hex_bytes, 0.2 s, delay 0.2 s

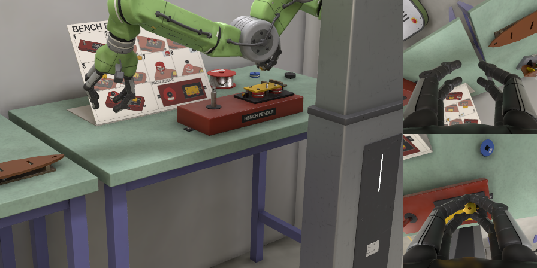R 189 436 1880, 0 100 -1, 90 0 45, 0, tips 19 -4 147, 18 6 147, -18 5 146, -18 -6 146. L -218 411 1401, -28 91 30, -95 -22 -21, 30, tips 18 23 146, 18 -23 146, -18 -23 147, -18 23 147. Base. Camera 569, 0 33 94, 100 0 0

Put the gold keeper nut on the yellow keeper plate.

72879E8027FC7F86FBFFF8008008008008008008008008008008008008037FE7FD800800800C30800800800800800800800800800800800800806801800
